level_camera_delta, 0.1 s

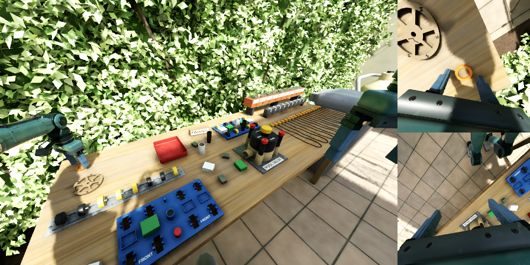R 326 176 197, 0 100 0, -100 0 5, 110. L -537 435 431, 0 100 -1, -97 0 26, 60. Base. Camera 462, 0 53 85, 100 0 0

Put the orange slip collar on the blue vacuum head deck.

R500500500 L500509500 B500500500
